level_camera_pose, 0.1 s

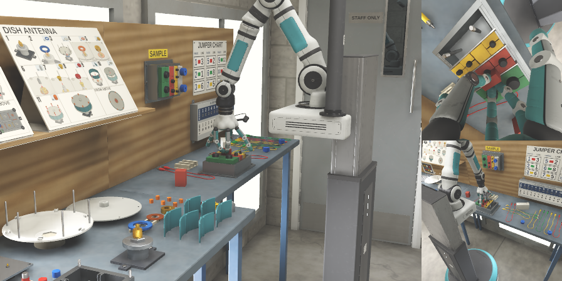R 65 447 2114, 2 100 4, -44 4 -89, 10, tips 0 -13 147, 98 -32 141, 8 10 147, -8 11 147, -98 -32 141. Base. Camera 540, 0 19 98, 100 0 0
R516612779502600504456504411010t500500500i500500500m500500500r500500500l500500500 B500500500

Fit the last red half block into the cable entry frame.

R516612779502600504456504411000t500505497m499497498r501497499
